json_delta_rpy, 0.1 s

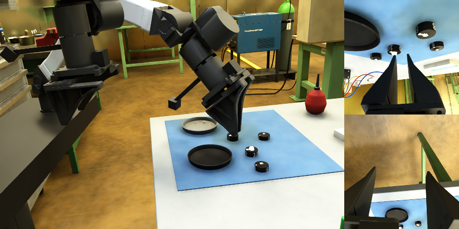R 272 -29 113, 6 0 -100, 6 100 0, 75. L 591 13 42, 58 -32 -75, 47 88 -1, 16. Camera 522 -579 312, -9 93 -36, 99 7 -7

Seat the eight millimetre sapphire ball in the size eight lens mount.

{"left": {"position": {"x": -6.9, "y": 17.8, "z": 6.9}, "rotation": {"roll": 0.6, "pitch": 1.3, "yaw": 1.3}}}
